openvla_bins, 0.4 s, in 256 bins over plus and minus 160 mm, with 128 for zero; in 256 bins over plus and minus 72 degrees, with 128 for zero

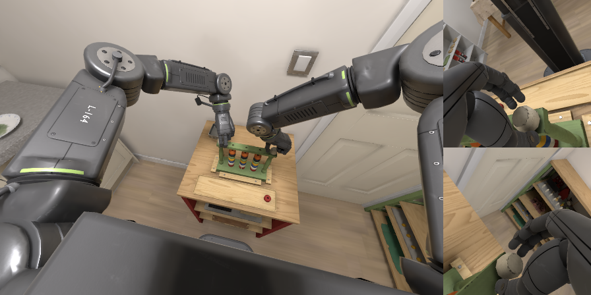R 201 9 559, 0 58 81, 100 -6 4, 36, tips 12 15 105, 20 63 105, 5 63 105, -8 34 55, -18 32 50. L -1 -29 587, 1 58 81, -21 -79 57, 36, tips 13 -15 104, 19 -63 105, 5 -64 105, -9 -34 55, -18 -33 50. Base. Head 12 54. Camera 1469, 0 -58 -81

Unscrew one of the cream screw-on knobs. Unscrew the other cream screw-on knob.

128 128 128 128 128 128 114 128 128 128 128 128 128 128 128 128 128 128 128 128 128 128 128 128 128 128 128 128 115 128 128 128 128 128 128 128 128 128 128 128 128 128 128 128 128 128 128 128 128
